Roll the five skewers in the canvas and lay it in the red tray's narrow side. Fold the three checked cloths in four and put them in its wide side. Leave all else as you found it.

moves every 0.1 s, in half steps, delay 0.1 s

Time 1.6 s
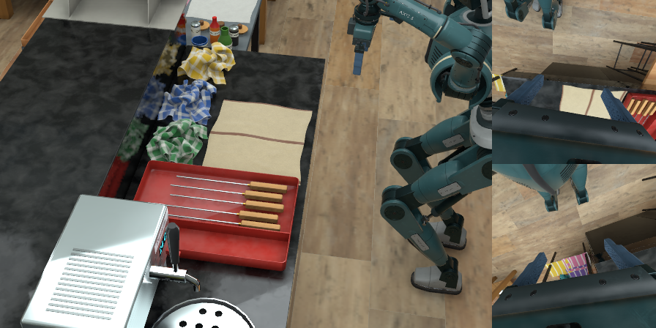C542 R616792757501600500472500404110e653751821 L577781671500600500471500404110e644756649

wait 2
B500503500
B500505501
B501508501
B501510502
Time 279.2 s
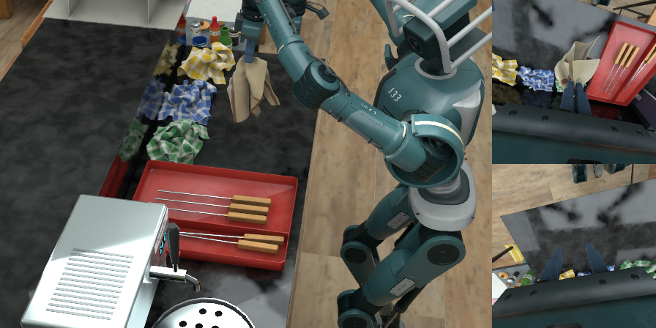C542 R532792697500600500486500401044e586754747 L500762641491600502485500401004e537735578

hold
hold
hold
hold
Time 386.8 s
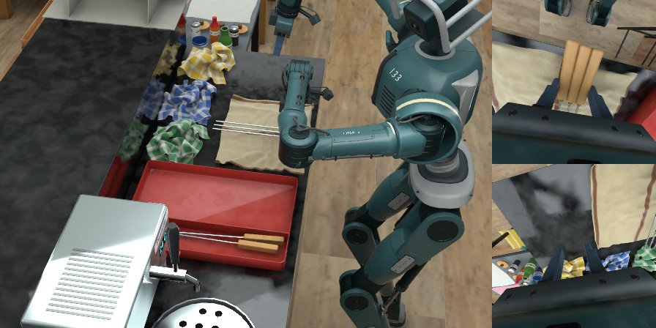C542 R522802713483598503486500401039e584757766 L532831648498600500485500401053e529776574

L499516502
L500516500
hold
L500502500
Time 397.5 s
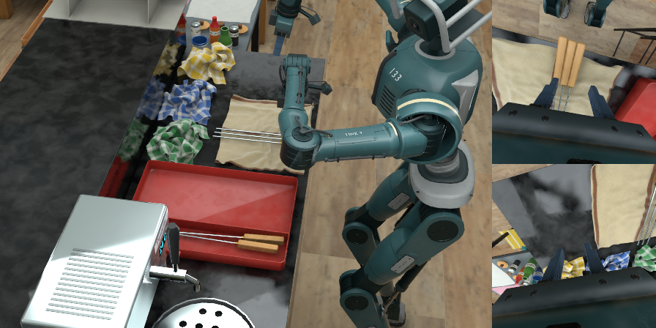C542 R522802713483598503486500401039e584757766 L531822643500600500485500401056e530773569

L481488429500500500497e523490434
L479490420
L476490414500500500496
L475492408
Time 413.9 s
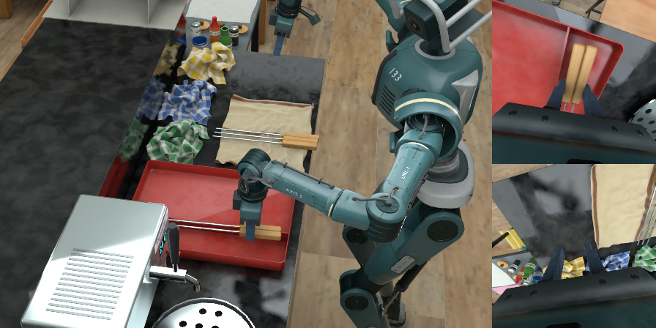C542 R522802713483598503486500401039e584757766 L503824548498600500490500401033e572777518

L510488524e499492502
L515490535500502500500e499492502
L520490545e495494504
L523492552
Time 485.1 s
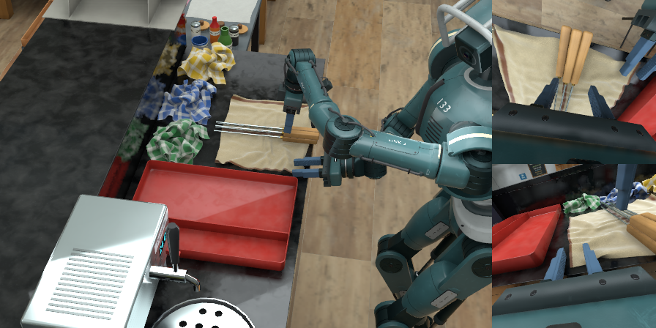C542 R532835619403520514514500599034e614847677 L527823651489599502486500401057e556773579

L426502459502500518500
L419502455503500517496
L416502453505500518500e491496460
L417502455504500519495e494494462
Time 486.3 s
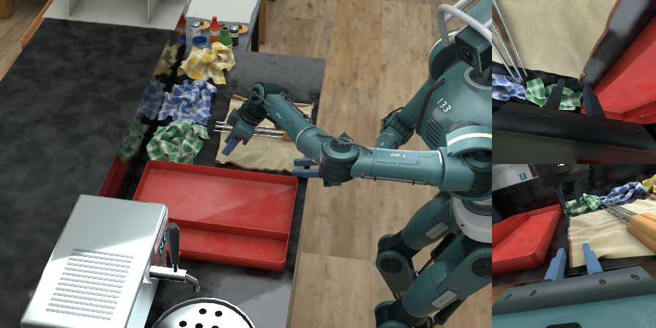C542 R532835619403520514514500599034e614847677 L485826627454589506486500401036e552775561

L487530498
L488532497
L489530498
L491528499
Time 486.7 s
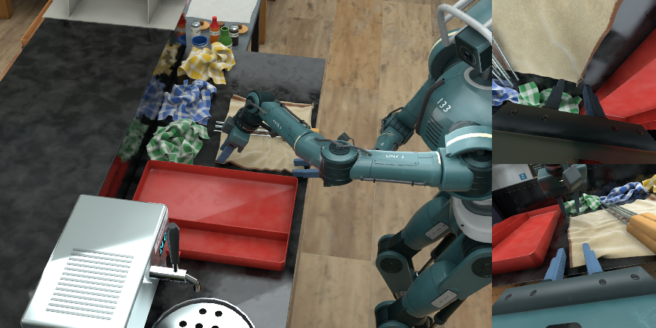C542 R532835619403520514514500599034e614847677 L482833626454589506486500401036e552779563

L493520500
L496510499
hold
L500502500
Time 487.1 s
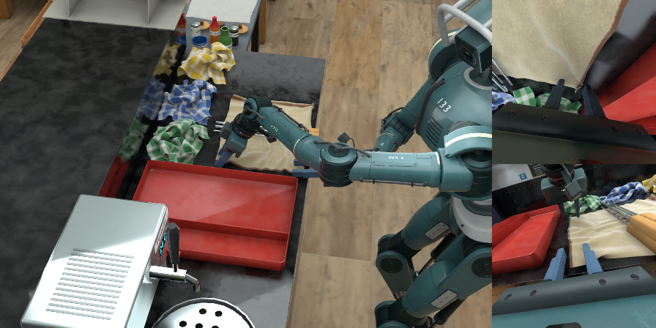C542 R532835619403520514514500599034e614847677 L481836626454589506486500401036e553781564

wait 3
R501504503499500497497 L500500500500500500497
R501504506 L499500502
R501504506498500499497 L499500504500500500497
R500504507500500500497
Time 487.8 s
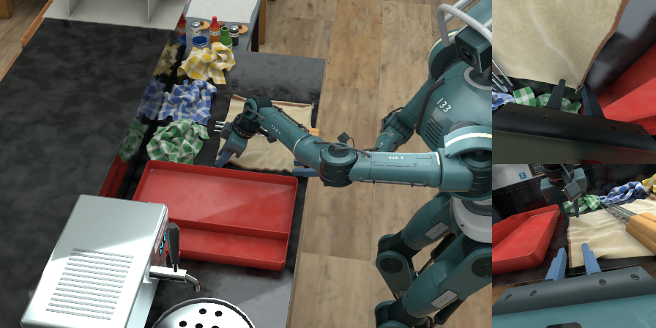C542 R532835619403520514514500599030e614847677 L481836626454589506486500401033e553781564

R502504508500500500497 L501502503500500500497
R502504508499500497497 L501502503
R500504507499500497497 L499500504500500500497
R500502507498500499497 L499500504
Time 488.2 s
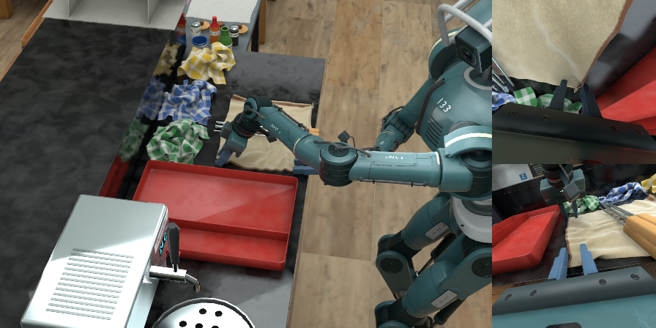C542 R533835621403520514514500599024e614847679 L481836627454589506486500401027e553781565

R500502507500500500497 L501500503500500500497e499492504
R501504506500500500497 L501502503
R501504503500500500497 L501502503500500500497
R499504502501500498497 L500502500
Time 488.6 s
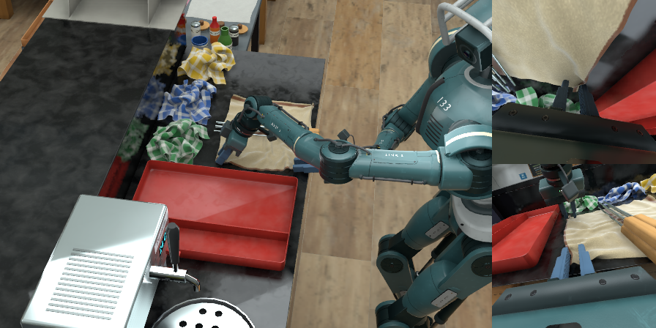C542 R533835622403520514514500599018e615846680 L481836628454589506486500401021e553780566

R500504500499500497497 L498500499500500500497
R500502500499500497497
R500504500498500499497 L500500500500500500497
R499504502500500500497
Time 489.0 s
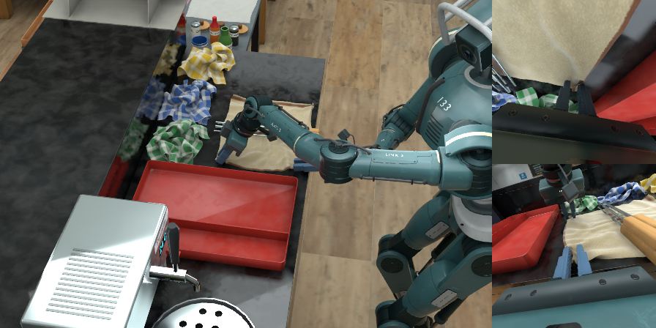C542 R533835622403520514514500599012e615846680 L481836628454589506486500401015e553780566

R499504502501500498497 L500500500500500500497
hold
R500504500498500499497 L498502499500500500497
hold
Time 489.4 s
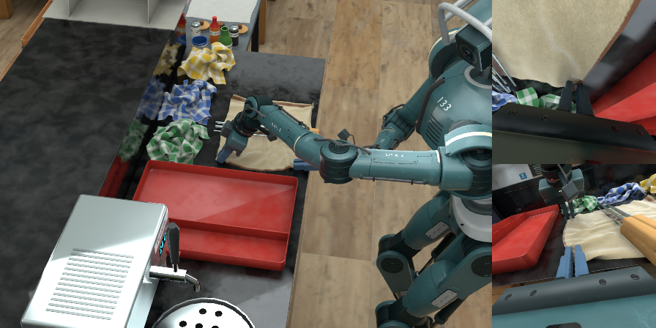C542 R533835622403520514514500599006e615846681 L481836628454589506486500401009e553780566

L500502500500500500497
hold
hold
R500504500501500498506 L500502500500500500506
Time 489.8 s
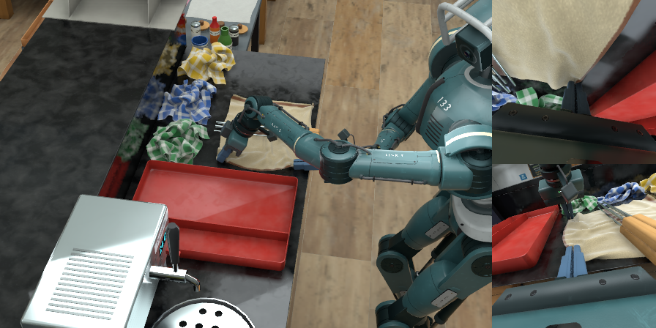C542 R533835622403520514514500599003e615846681 L481836628454588506486500401002e553780566

hold
hold
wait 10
R499496502 L499494502
R501486503 L499486504
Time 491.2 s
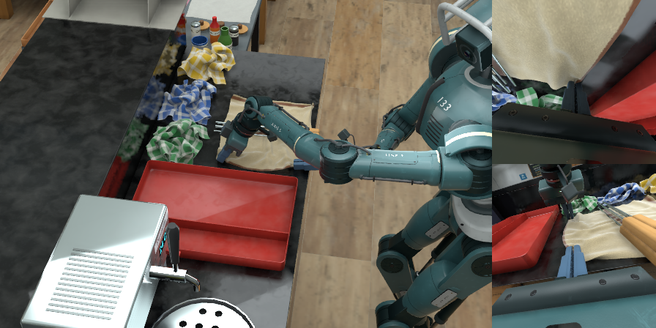C542 R533835622403520514514500599003e615846681 L481836628454588506486500401002e553780565

R501476506 L497478508
R502470508 L499472509
R502470511 L499470509
R502468511 L500472510
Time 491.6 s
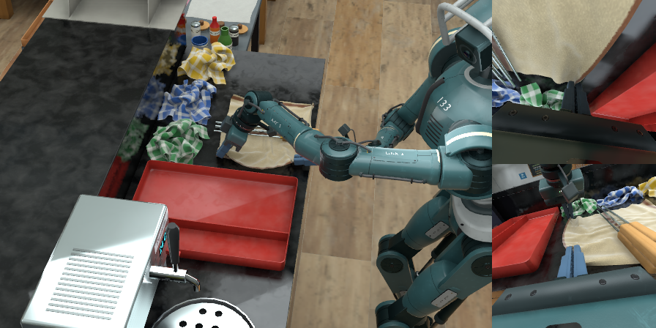C542 R533831624403521514514500599003e614846681 L481832629454589506486500401002e553779567

R501470513496502502500 L501474513502500501500
R502472516492502502500 L502474516503500502500
R503472517492502502500 L502474516505500503500
R504472519492502502500 L502474518505500503500
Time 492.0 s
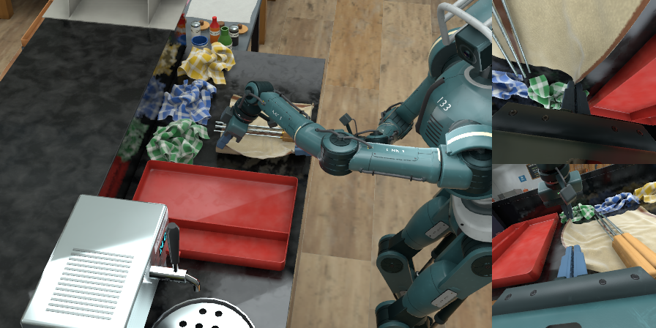C542 R533824626403521514515503599003e613845682 L481826632453588507486501401002e553776569

R504474522491502503500 L503476521506500502500
R505476525491502503500 L503478524506500502500
R505478528485504504500 L504478527506500502500
R505478528478504507500 L504478529508500503500
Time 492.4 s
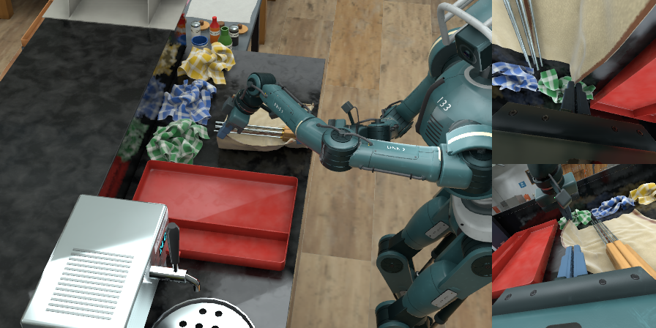C542 R534818631403520514516510598003e613845684 L482821637452587511486505401002e553774570

R506480531476506508500 L505480532508500503500
R506482533474506506500 L504484534508500503500
R507486536474506506500 L504488534509500501500
R505490535473504508500 L505490535509500501500e506492519
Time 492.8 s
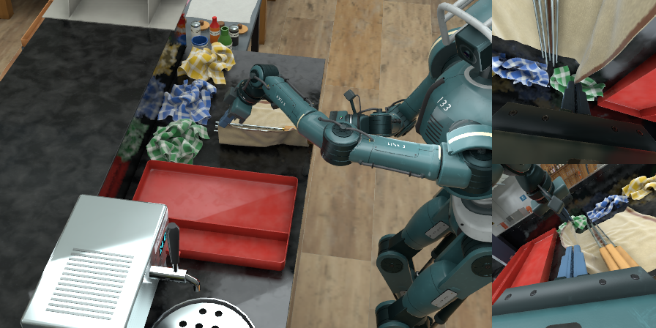C542 R535814638403518514519528594003e617845687 L482817643450585516486510401002e554773574

R505496535470504509500 L505496535508500503500
R506498538468506507500 L505498535509500504500
R507500536467506509500 L505500535511500502500
R508502534467506509500 L505502535511500502500
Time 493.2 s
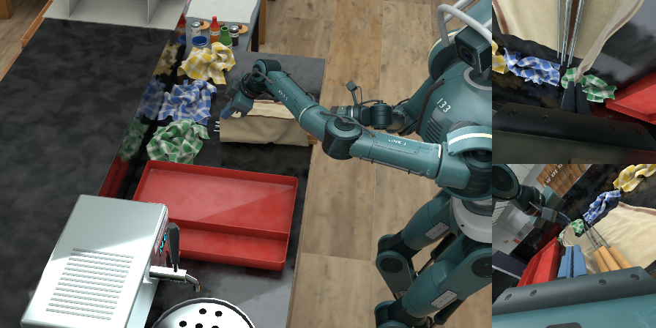C542 R536812646402516514520550584003e622848690 L483815651448583521486516402002e555773578

R506504533467506509500 L505504535511500502500
R506504533467504509500 L505506532509498504500
R506508531467504509500 L504508529509498504500
R506512531467504509500 L504508529509500501500
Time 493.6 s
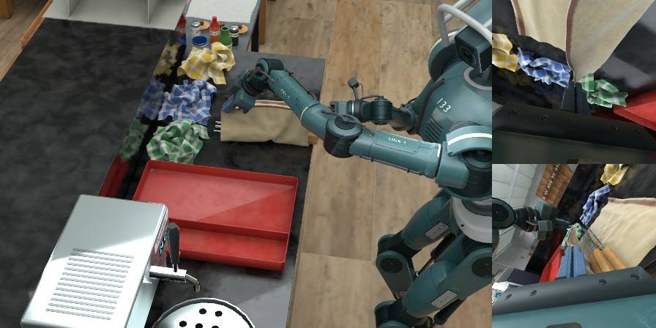C542 R538813654402513514519571568003e631849694 L484816659446580527486523404002e556774582

R505514528467504509500 L503512528509500501500
R504518527467504509500 L503516528508500503500
R503520524467504509500 L503518524508500503500
R504522519468504507500 L503518521509500501500
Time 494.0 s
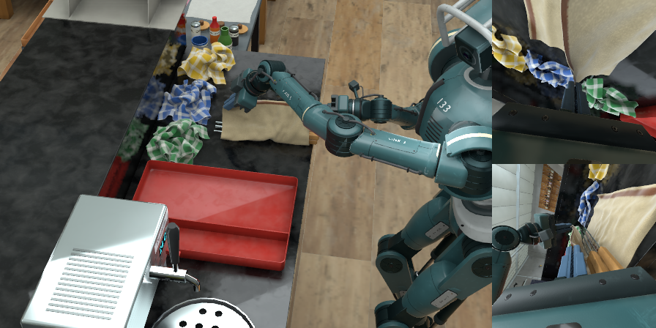C542 R539816660402511514516587547003e640849696 L485819665445577532486529405002e558777586

R503522514469504506500 L504520519507500500500
R502520511471502507500 L502520518504498501500
R502520511473502508500 L502520516504498501500
R503522509474502506500 L502522516504500501500
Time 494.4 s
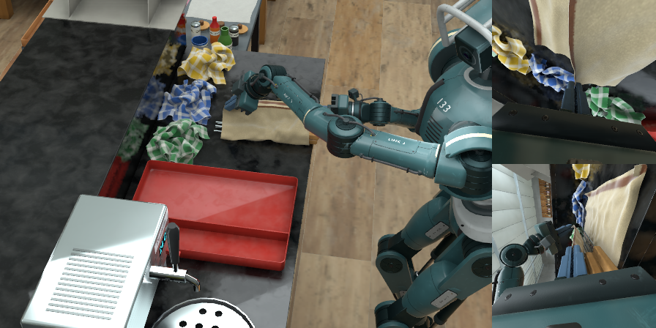C542 R539821664401509514512596524003e648850694 L485823669444575535487534407002e559780589

R503520507474502506500 L499520512506500502500
R501514506477502506500 L500514510
R501508503485502504500 L501508506503500499500
hold
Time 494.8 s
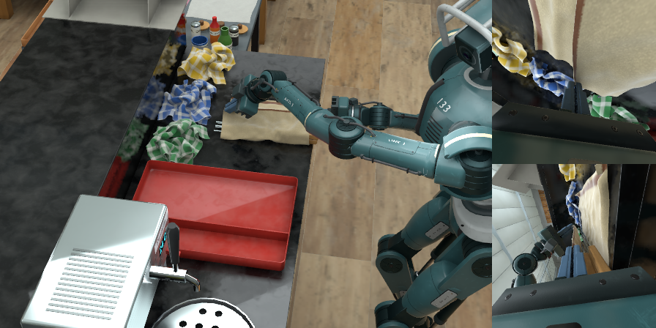C542 R540825665401507514508600505003e655851690 L485827672443573538487537408002e560783591

hold
hold
R500500500500500500510 L500506500498500499500
R500502500500500500513 L501510503495502497500
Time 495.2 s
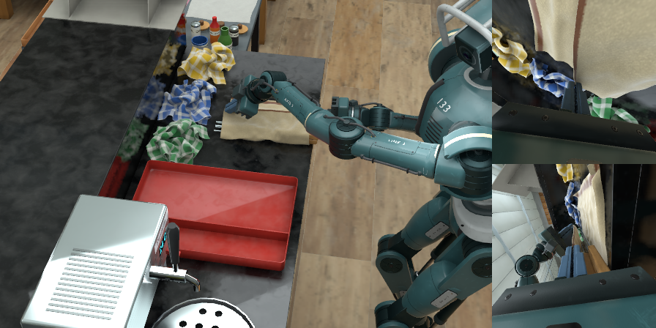C542 R540825666401507515507600502003e655851689 L486828672444573538487538408002e560783591

R500504500 L501512503493502496500
L501512503495502494500
R500502500
hold
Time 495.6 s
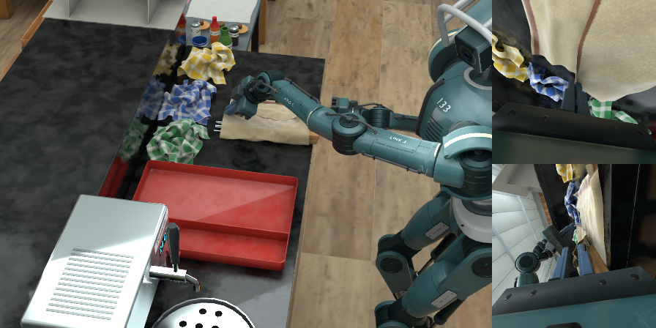C542 R540826665401507515507600502016e656851689 L486830673447577536487534407002e563784596

hold
hold
hold
R513500499500500500503 L500500500
R527500496500500500506
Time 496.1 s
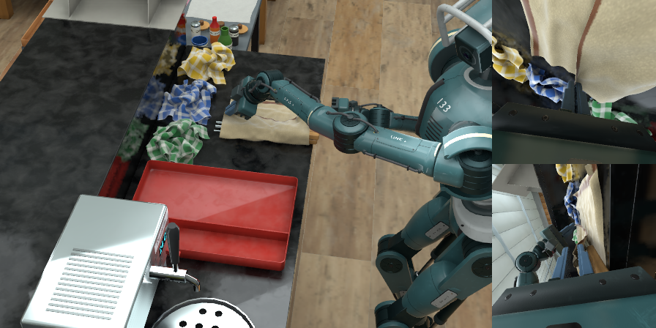C542 R540826665401507515507600502016e656851689 L486831673447577536487534407002e564784596

R536498493
R542498492500500500504
R536498493
R528498495503500499506
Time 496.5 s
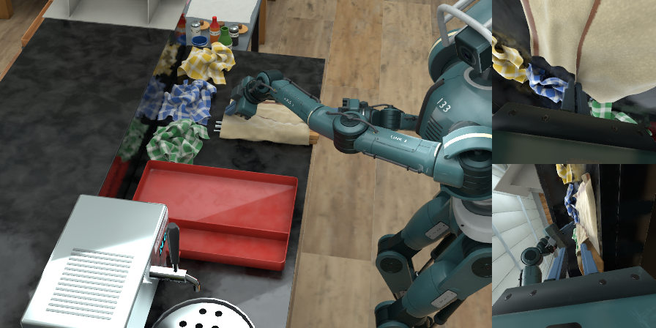C542 R548826664401507515508600502026e663850689 L486831673447577536487534407002e564784596

R517496497516498498500
R508494496528498497507
R503494495533500498500
R503490492534500496506
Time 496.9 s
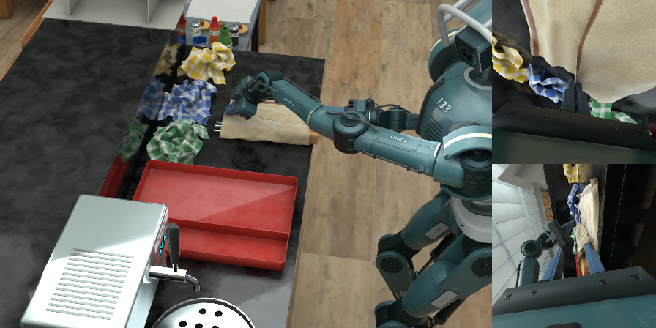C542 R552825663401506515508598517039e666849690 L486831673447577536487534407002e563784596

R502490489534498496500
R501488488536498498506
R500488486536500498500
R501488484534500496506
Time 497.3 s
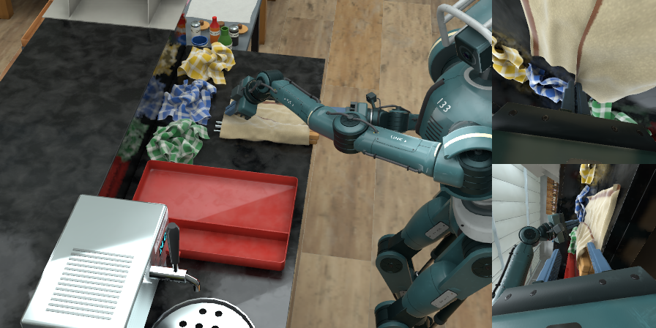C542 R552822661401504515510590542051e663849693 L486831673447577536487534407002e563784596

R500488486534500496500
R499488487534498496507
R498490484533498498500
R498492484533498498506
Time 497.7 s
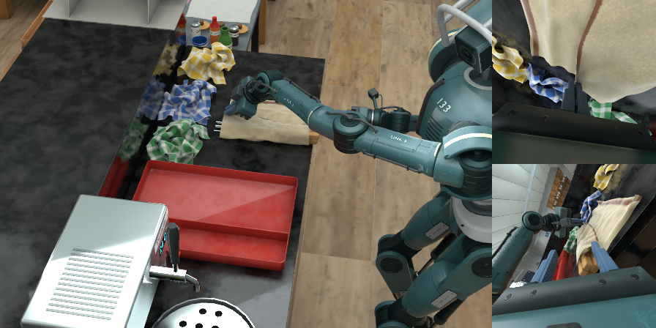C542 R552820658401502515511576564064e659849694 L486831673447577536487534407002e564784596

R499494487534498496500
R498496489534500496504
R495498489534500496500
R492500490532500495503
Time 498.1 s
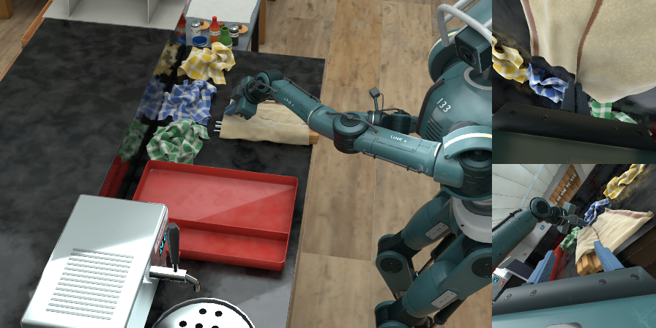C542 R552818655401500515512556582074e655849695 L486831673447577536487534407002e564784596

R488500492531500494500
R485500490531500494504
R481502492531500494500
R478502493531500494504
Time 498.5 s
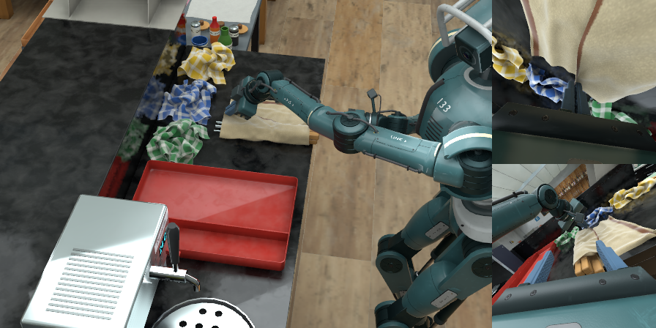C542 R549819653401500515514534593081e650850696 L486831673447577536487534407002e564784596

R476502493529500496500
R475502495531500497503
R475502498532500495500
R476502500528500495500
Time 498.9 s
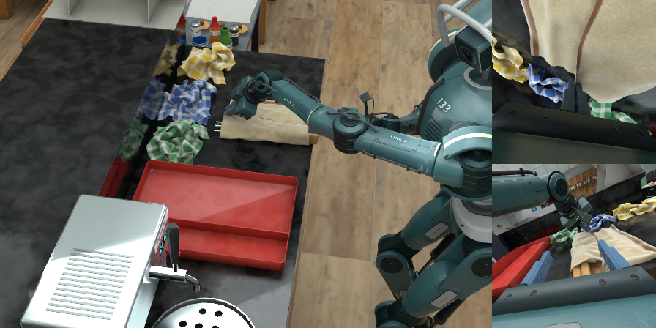C542 R544819651401499515515511598088e643849696 L486831673447577536487534407002e564784596

R474502502517500497500
R473504504
R473504504
R479504503
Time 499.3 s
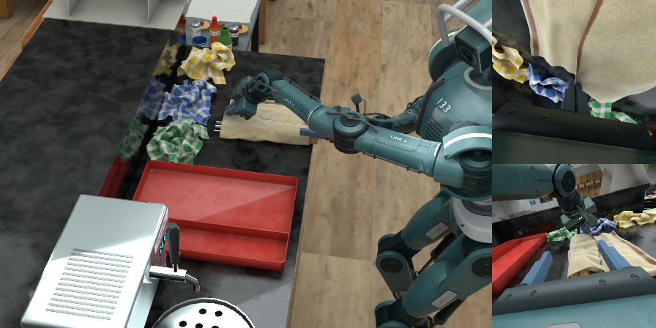C542 R538820652401500515515500599088e637849697 L486831673447577536487534407002e564784596

R487502501
hold
hold
hold
R500500490
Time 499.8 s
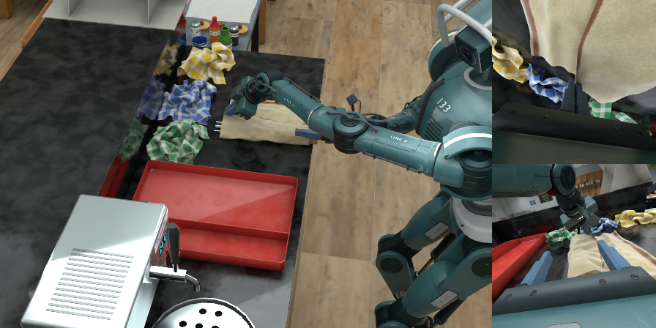C542 R535820652401500515515500599088e635848697 L486831673447577536487534407002e564784596

R497500479
R494500469
R494502467
R496502471
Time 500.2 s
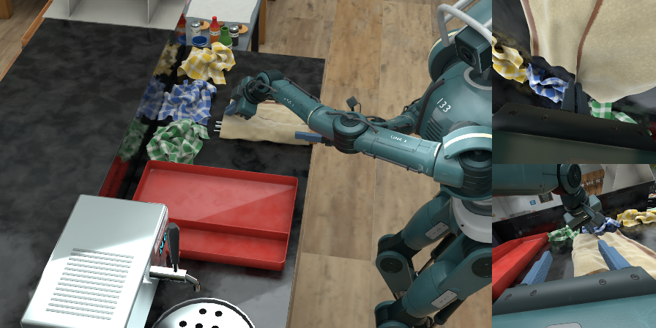C542 R535820648401500515515500599088e634849693 L486831673447577536487534407002e564784596

R497502476
R498508484
R498512492
R499514497
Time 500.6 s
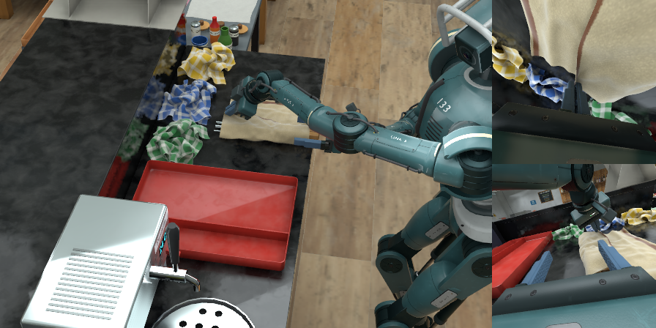C542 R534821643401500515515500599088e632851689 L486831673447577536487534407002e564784596

R498512499
R501508503
R502504508
R502500516
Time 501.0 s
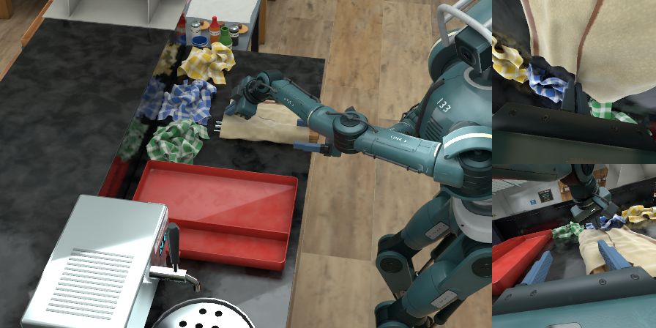C542 R534824642401500515515500599088e633851689 L486831673447577536487534407002e564784596

R504500519
R504502522
R503502521
R502504516
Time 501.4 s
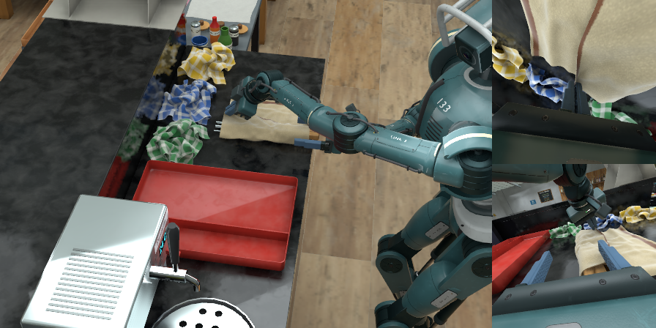C542 R535824646401500515515500599088e635850692 L486831673447577536487534407002e563784596

R501508513
R501510513
R501514513
R502516511
